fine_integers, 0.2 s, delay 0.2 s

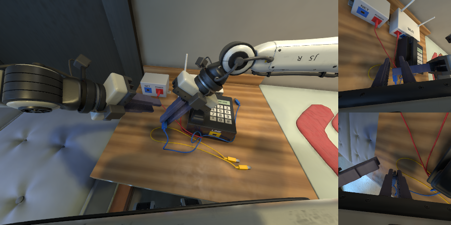R 387 -11 100, -1 60 -80, -10 -80 -60, 12. L 418 28 140, 42 -64 -64, 0 -71 71, 29. Base. Head -4 50. Camera 147 -5 424, 64 -5 -76, -7 -100 0
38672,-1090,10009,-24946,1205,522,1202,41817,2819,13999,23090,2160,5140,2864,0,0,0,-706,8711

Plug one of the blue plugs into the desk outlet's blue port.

45772,-471,11370,-23615,90,34,14,41828,2813,13986,23082,2157,5129,2864,1,0,0,-708,8711
